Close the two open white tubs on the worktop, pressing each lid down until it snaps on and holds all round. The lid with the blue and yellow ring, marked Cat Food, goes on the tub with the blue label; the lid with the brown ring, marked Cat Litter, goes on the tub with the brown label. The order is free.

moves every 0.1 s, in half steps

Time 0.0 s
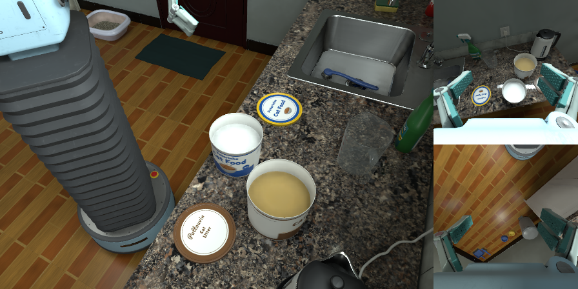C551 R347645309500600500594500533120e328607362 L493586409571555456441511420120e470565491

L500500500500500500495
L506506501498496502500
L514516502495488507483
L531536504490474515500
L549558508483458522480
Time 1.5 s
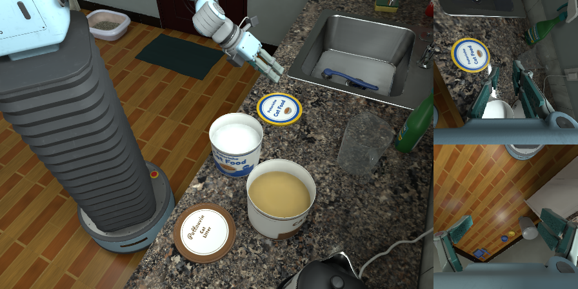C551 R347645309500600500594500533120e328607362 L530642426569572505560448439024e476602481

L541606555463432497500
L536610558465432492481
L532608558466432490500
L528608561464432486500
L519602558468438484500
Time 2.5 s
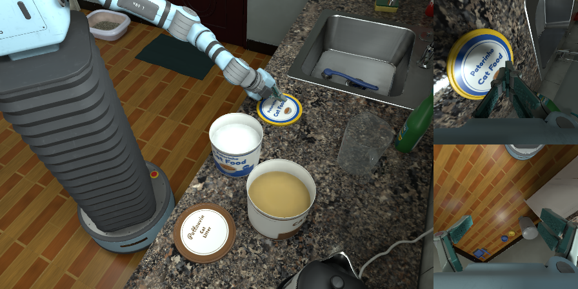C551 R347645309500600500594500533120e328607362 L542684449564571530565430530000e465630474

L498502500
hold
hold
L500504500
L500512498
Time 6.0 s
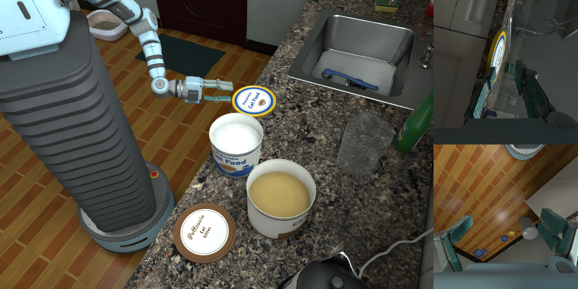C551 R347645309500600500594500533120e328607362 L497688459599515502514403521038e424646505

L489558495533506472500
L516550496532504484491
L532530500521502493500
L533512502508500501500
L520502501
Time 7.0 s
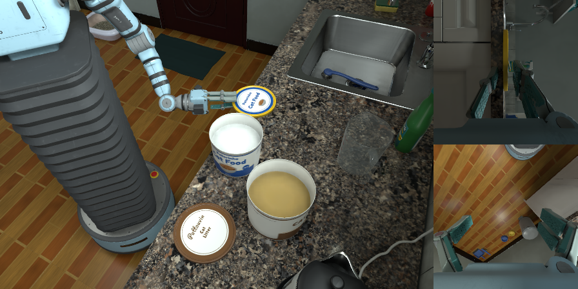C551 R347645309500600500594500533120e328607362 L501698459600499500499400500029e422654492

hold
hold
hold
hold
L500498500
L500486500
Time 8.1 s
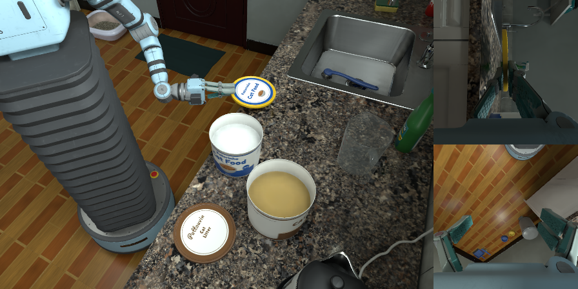C551 R347645309500600500594500533120e328607362 L499681456600502503502400500008e425648502

L494392467497502490500
L495398460497506490500
L495408444499512492500
L491418427499520496500
L485436411502528500500
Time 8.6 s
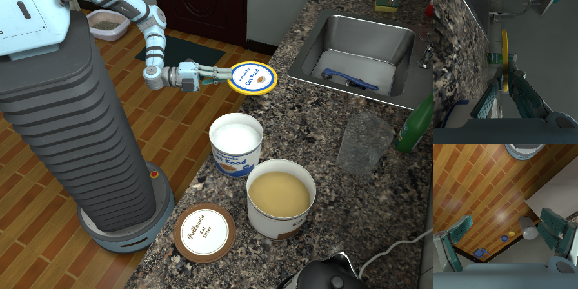C551 R347645309500600500594500533120e328607362 L497657443600499495499400502008e432644504

L481454402502536502500
L478468394502540502500
L476480390502542504500
L476496392505540509500
L477510400506538515500
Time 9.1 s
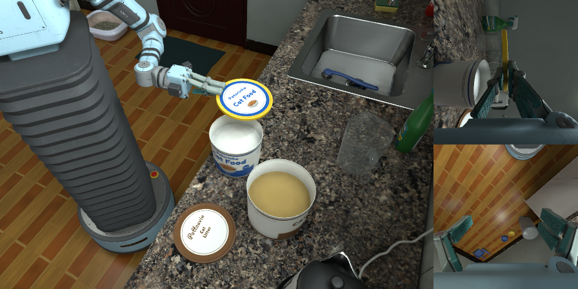C551 R347645309500600500594500533120e328607362 L491650417594504465504400498008e432649496

L481516428504530516500
L486518453503522512500
L493512479
hold
L500500500500502502500
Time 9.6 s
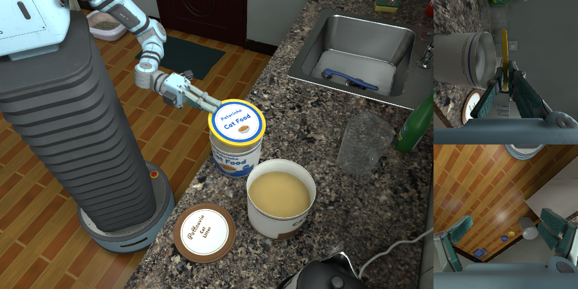C551 R347645309500600500594500533120e328607362 L488653406586513451511401494008e432650493

hold
hold
L500506500
L502514498
L502524498502500502500
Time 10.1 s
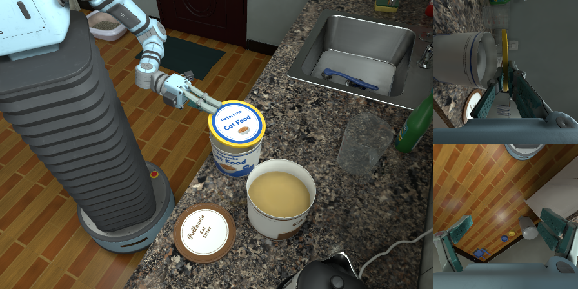C551 R347645309500600500594500533120e328607362 L488655405586513451512401494008e432650493

L501530496
L500528498502500502500
L498522500
L494512503
L492504503500500500510
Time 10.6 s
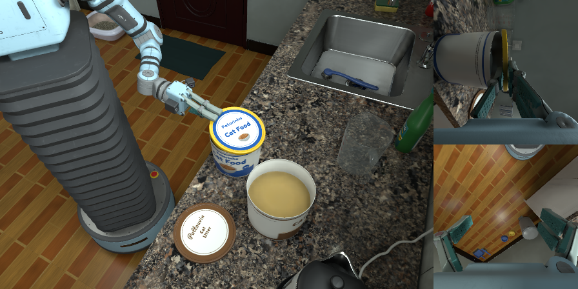C551 R347645308500600500594500533120e328607362 L488661405586514451512401493008e428652492

L492502503500500502508
L496500502
hold
L500498500502500502500
L496498502507500511500
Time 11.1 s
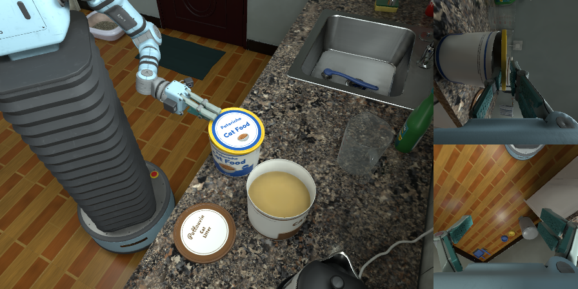C551 R347645309500600500594500533120e328607362 L487661405586515452513401492016e428652492

L489498507513500521500
L473500513513500525500
L462502519511500521500
L470502516508500513500
L485500508
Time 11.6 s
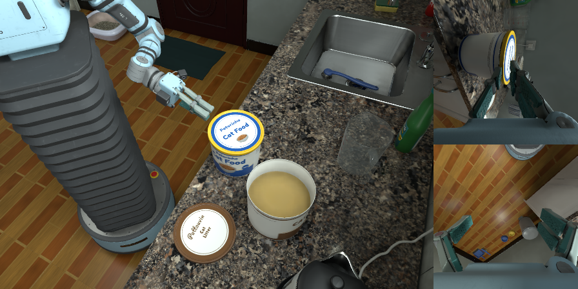C551 R347645309500600500594500533120e328607362 L481661409582533454529406484016e430650495

L494498503
hold
hold
hold
L500486500500500500494
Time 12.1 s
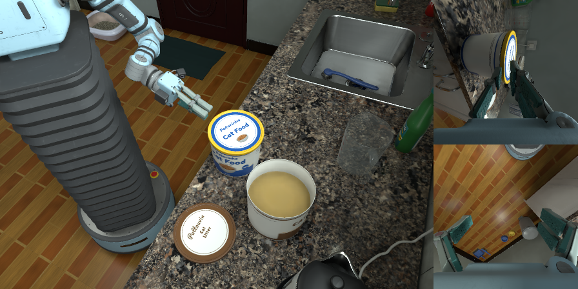C551 R347645308500600500594500533120e328607362 L480661409582534454530406483016e430650495

L506474497500500502491
L532476480506498513500
L559484460511494527495
L580494448517492536500
L584500447519492540500
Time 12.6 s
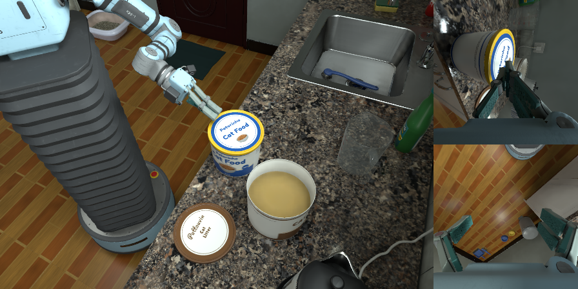C551 R347645309500600500594500533120e328607362 L491656402577550460545413478000e450644483

L578502450519492538500
L563504458514494532500
L535510475506498519500
L511518491503500508500
L498518500
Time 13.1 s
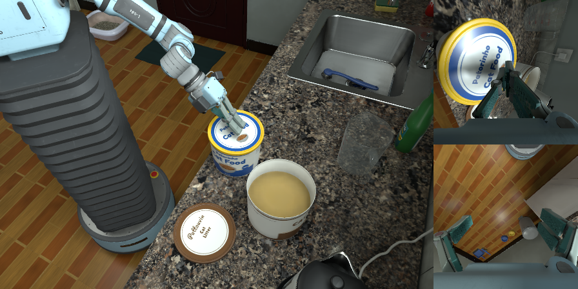C551 R347646308500600500594500533120e328607362 L505659393564571471565429471000e459639466

L498512500
L498506502498500500500
L497504504
L495504507
L495502509
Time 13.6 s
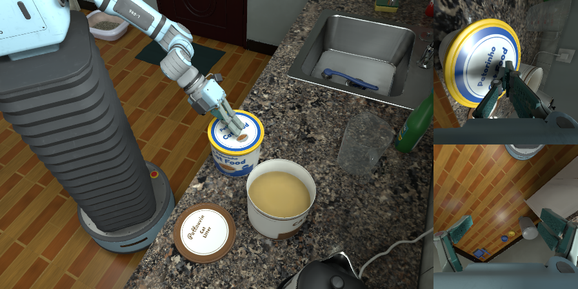C551 R347645308500600500594500533120e328607362 L504661394564570470564429472000e458639467

L495502509
L495504509
L495504509
L497504508
L497506506
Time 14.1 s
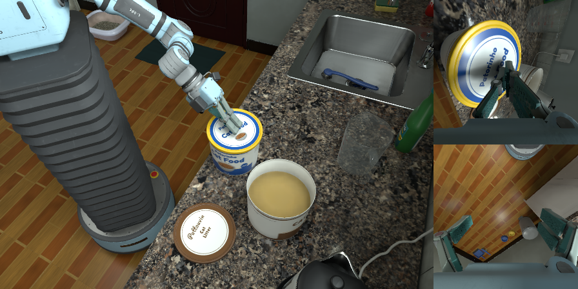C551 R347645309500600500594500533120e328607362 L503661396565570470564429472000e459638470

L497508506
L497510506
L499514504
L501518504
L502522502
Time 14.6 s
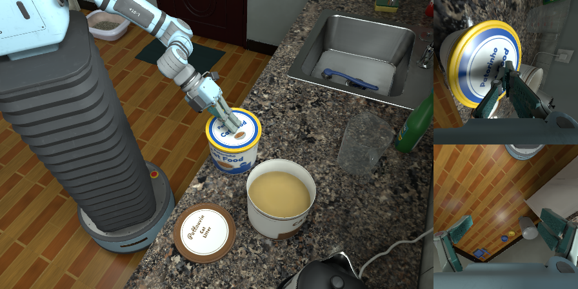C551 R346645309500600500594500533120e328607362 L502662397565569470563428472000e458638472

L502526502
L502530502
hold
hold
hold
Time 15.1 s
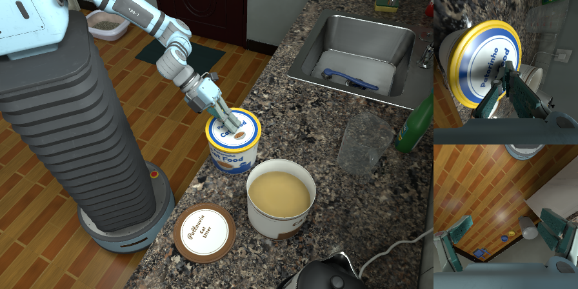C551 R346645309500600500594500533120e328607362 L502662397566568469562427472000e458639472

L502516502
L502506502
L504502499
L504500499
L504500499
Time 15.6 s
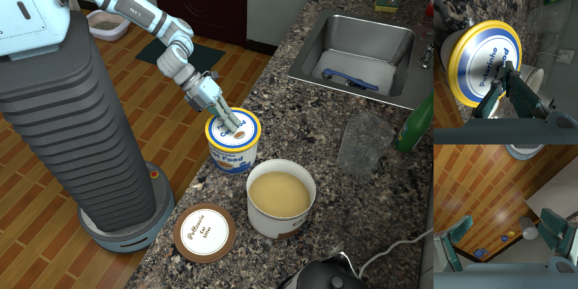C551 R347645309500600500594500533120e328607362 L502661397565570470564429472000e459638471

hold
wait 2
L500502500
L500500502
L499500504
hold
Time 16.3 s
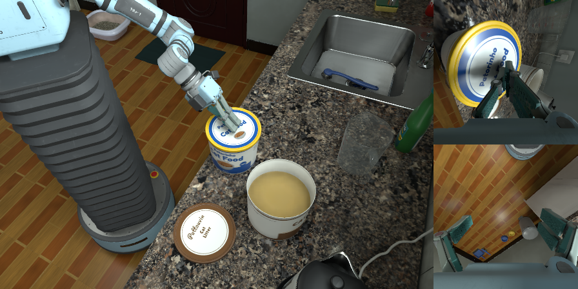C551 R347645308500600500594500533120e328607362 L502661398564570470564429471000e459637472

L499502504
L499502504
L499502504
hold
hold
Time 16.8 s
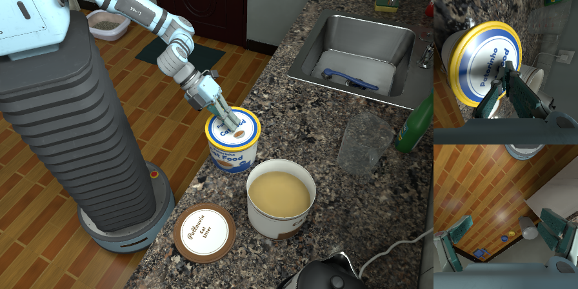C551 R347645309500600500594500533120e328607362 L502661398564570470564429472000e459637473

hold
L503494496
L506490485
L513490462
L519494441
L521498425
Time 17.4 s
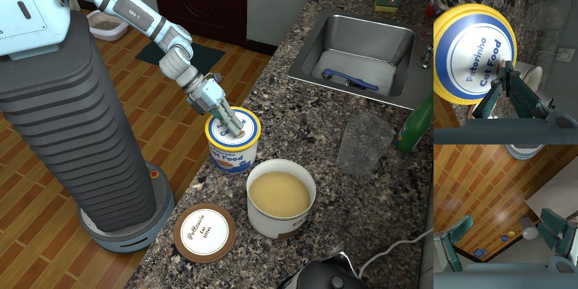C551 R347645309500600500594500533120e328607362 L504660391564571471565430471000e457640463

L520500421
L517502429
L513506446
L507512473
L501516492
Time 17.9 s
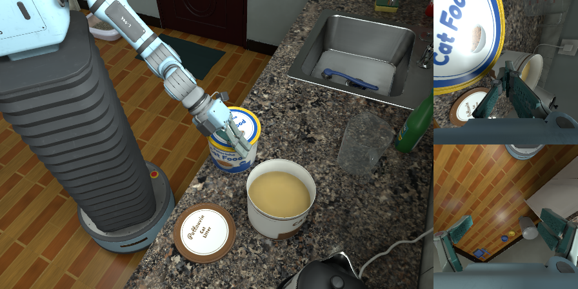C551 R347646308500600500594500533120e328607362 L509662376564571471565430471000e451642444

L499512504
L497504508
L497498508
L497500508
L497500508
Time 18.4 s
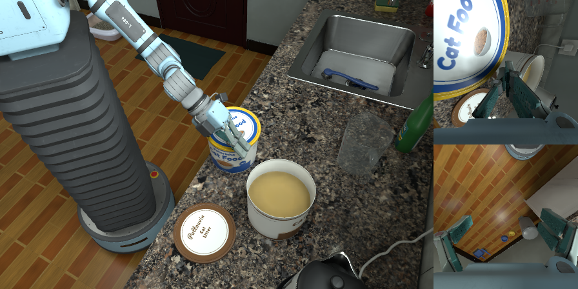C551 R347645309500600500594500533120e328607362 L508663378565571471565429472000e450643447

L497500508
hold
hold
hold
L500488500
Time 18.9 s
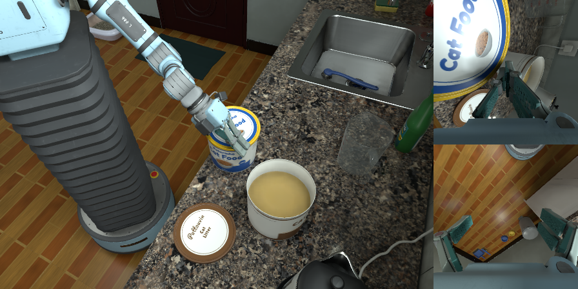C551 R347645309500600500594500533120e328607362 L508663379564571471565429472000e451644448

L501476504
L493474525
L484478552
L478488577
L475496590
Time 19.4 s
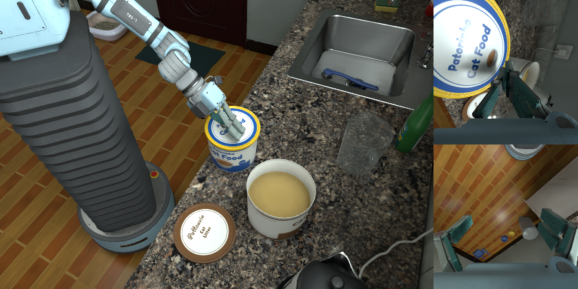C551 R347645308500600500594500533120e328607362 L504658390565570470564428472000e456641459

L475502590
L478504579
L484512552
L491518523
L497518506
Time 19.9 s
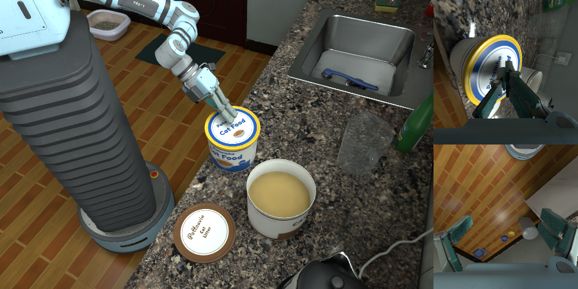C551 R347645309500600500594500533120e328607362 L500660404565570470564429472000e464630480

L498514502
L500512502
L499514504
L499518504
L501522504
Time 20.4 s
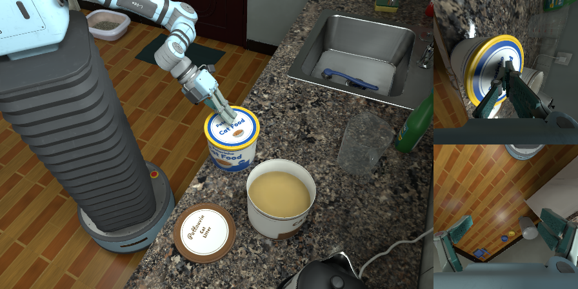C551 R346645309500600500594500533120e328607362 L499661404565569469563428472000e463631481

L502526504
L502530504
L502530504
L502530504
hold
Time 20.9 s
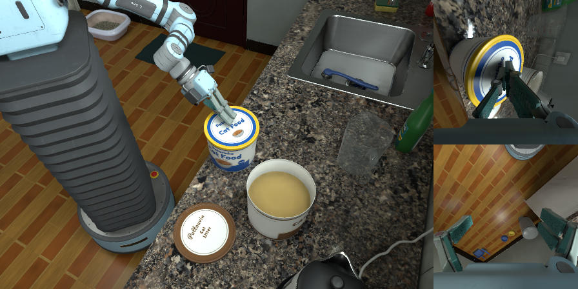C551 R346645309500600500594500533120e328607362 L499662405566568469562427472000e462632481

hold
L502510502507500507500
L500488502511504507510
L502470504516510502507
L497456510522516499532
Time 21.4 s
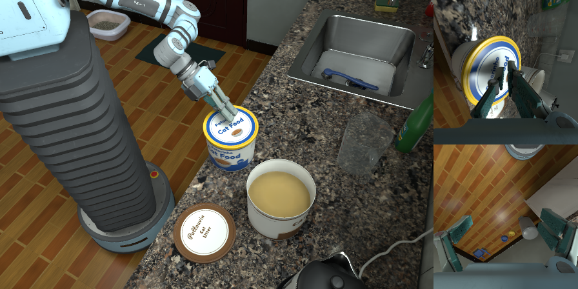C551 R347645308500600500594500533120e328607362 L499658405564572472562430463004e464629480

L491456521530522496500
L486464530533526494540
L486480536535526493540
L490496535536526495540
L496514529534524498538
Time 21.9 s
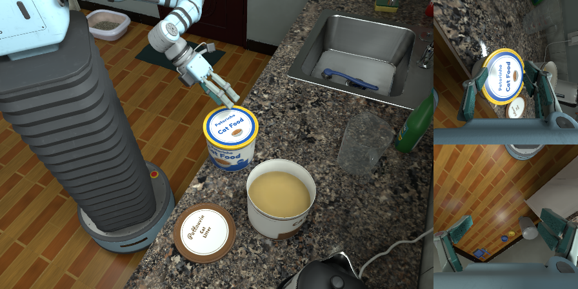C551 R347645309500600500594500533120e328607362 L496652412563575478548441435070e471614483

L499528520530522496528
L503540508524516497500
L507546495518512498500
L512546484510506499500
L514542480
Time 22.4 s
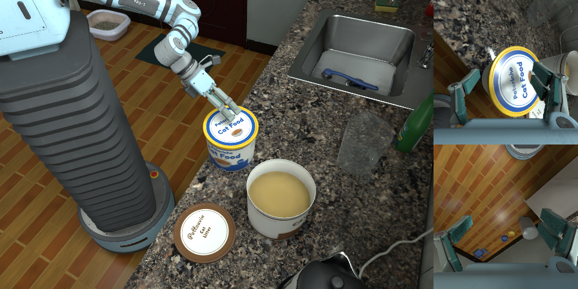C551 R347645309500600500594500533120e328607362 L498663412562577485537455419098e465628481

L511528478
L510514481
L508506481
L506502483
L504502485
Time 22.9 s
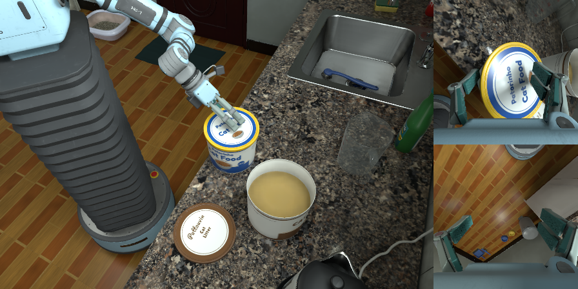C551 R347645309500600500594500533120e328607362 L501667408562577485537455419098e460636474

L504500487
L503500492
hold
L500500500
hold
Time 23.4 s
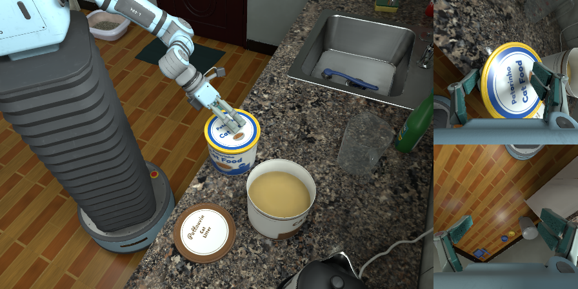C551 R347645309500600500594500533120e328607362 L501667406562577485537454419098e459638472

hold
hold
L500500500500502500497
L498500500500502498493
hold
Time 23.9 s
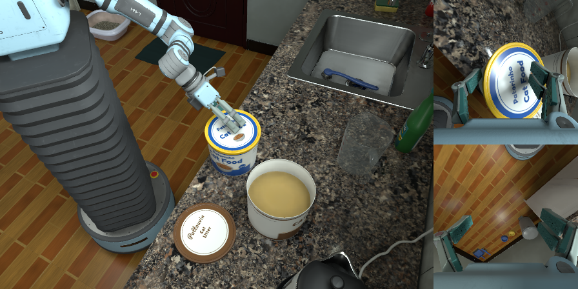C551 R347645309500600500594500533120e328607362 L501667406563576484536454419091e459638473

L498498498500500500496
hold
L500498498500500500494
hold
L500500500
